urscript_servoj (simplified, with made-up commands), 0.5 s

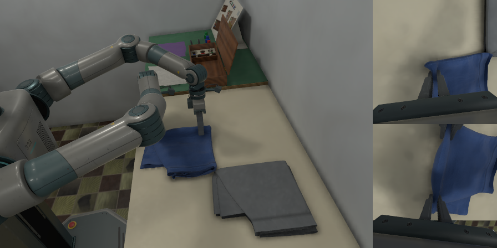R joints 96 -13 -99 79 99 -91 99, 506 178 38, -2 -17 -99, -13 -98 17, 15. L joints 98 30 -105 82 -74 74 41, 690 148 38, -3 -17 -99, -13 -98 17, 13. Torso joints 568. Base. Camera 539 -703 810, 8 76 -64, 98 -19 -10
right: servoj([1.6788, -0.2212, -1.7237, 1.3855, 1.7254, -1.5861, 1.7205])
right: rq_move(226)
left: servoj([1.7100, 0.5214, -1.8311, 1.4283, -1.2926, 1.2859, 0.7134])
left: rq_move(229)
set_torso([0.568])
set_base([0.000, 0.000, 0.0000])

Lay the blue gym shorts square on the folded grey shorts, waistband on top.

right: servoj([1.7367, -0.1530, -1.6706, 1.4753, 1.7688, -1.6319, 1.7435])
right: rq_move(239)
left: servoj([1.7632, 0.4843, -1.8026, 1.4291, -1.2568, 1.3382, 0.7571])
left: rq_move(241)
